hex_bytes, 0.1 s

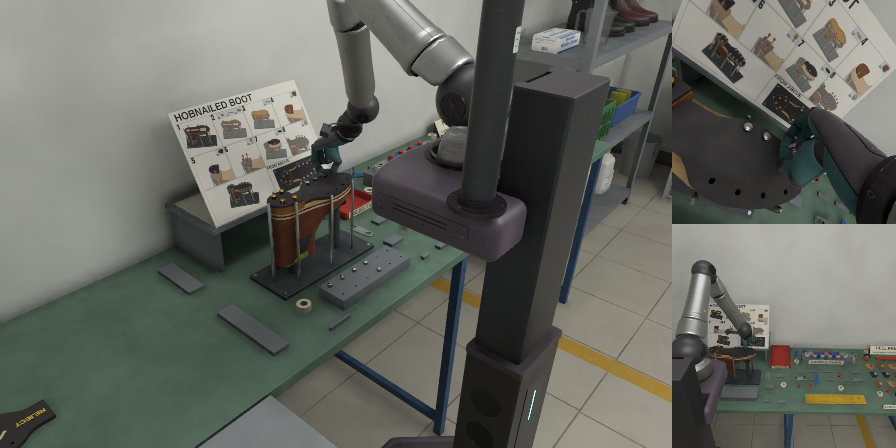R -30 623 1360, 0 100 0, -73 0 68, 0, tips 17 41 106, 20 50 107, 7 45 63, -10 43 56, -22 42 51. Base. Camera 846, 0 49 87, 100 0 0

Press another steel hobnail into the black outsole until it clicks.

8027A77A5800800800FF27F37448507D98B68508008008338007F383680D7DA827800800800
